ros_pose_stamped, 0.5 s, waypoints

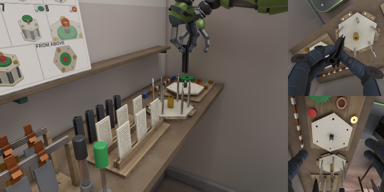R 513 -158 202, -6 21 -98, -96 -28 0, 100, tips 0 -59 145, 12 58 147, -12 57 146. L 437 102 245, -6 -23 -97, 56 80 -22, 3, tips 0 11 146, 12 -9 147, -12 -9 147. Base. Camera 134 777 351, 55 -75 -36, -81 -58 -3
right_pose: {position: {x: 0.5132, y: -0.1576, z: 0.2024}, orientation: {x: -0.794, y: 0.598, z: 0.087, w: 0.064}}
right_gripper: {position: 0.0996}
right_thumb: {thumb_x: 0.0000, thumb_y: -0.0593, thumb_z: 0.1452}
right_index: {index_x: 0.0115, index_y: 0.0575, index_z: 0.1466}
right_middle: {middle_x: -0.0115, middle_y: 0.0573, middle_z: 0.1464}
left_pose: {position: {x: 0.4365, y: 0.1018, z: 0.2453}, orientation: {x: 0.296, y: 0.948, z: -0.119, w: 0.006}}
left_gripper: {position: 0.0031}
left_thumb: {thumb_x: 0.0000, thumb_y: 0.0112, thumb_z: 0.1455}
left_index: {index_x: 0.0115, index_y: -0.0090, index_z: 0.1470}
left_middle: {middle_x: -0.0115, middle_y: -0.0092, middle_z: 0.1471}
base: {forward: 0.0000, left: 0.0000, turn_left: 0.000}

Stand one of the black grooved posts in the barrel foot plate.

right_pose: {position: {x: 0.5138, y: -0.1573, z: 0.2023}, orientation: {x: -0.794, y: 0.598, z: 0.087, w: 0.064}}
right_gripper: {position: 0.0998}
right_thumb: {thumb_x: 0.0000, thumb_y: -0.0584, thumb_z: 0.1451}
right_index: {index_x: 0.0115, index_y: 0.0582, index_z: 0.1464}
right_middle: {middle_x: -0.0115, middle_y: 0.0581, middle_z: 0.1462}
left_pose: {position: {x: 0.4245, y: 0.0854, z: 0.2189}, orientation: {x: 0.463, y: 0.878, z: -0.121, w: -0.014}}
left_gripper: {position: 0.0000}
left_thumb: {thumb_x: 0.0000, thumb_y: 0.0025, thumb_z: 0.1423}
left_index: {index_x: 0.0115, index_y: -0.0010, index_z: 0.1430}
left_middle: {middle_x: -0.0115, middle_y: -0.0012, middle_z: 0.1431}
base: {forward: 0.0001, left: -0.0001, turn_left: 0.000}
